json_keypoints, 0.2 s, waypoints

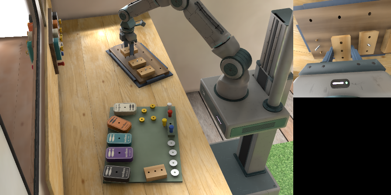R 477 -446 69, 0 0 -100, -28 96 0, 51. Base. Camera 767 1180 1174, -17 -73 -66, -97 24 -1
{"arm": {"points": [477.3, -445.6, 188.7, 487.3, -479.8, 68.7, 467.2, -411.5, 68.7]}, "base": [0.0, 0.0, 0.000]}

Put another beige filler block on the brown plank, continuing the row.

{"arm": {"points": [476.9, -445.7, 167.3, 486.5, -478.3, 47.3, 467.3, -413.0, 47.3]}, "base": [0.0, 0.0, -0.001]}
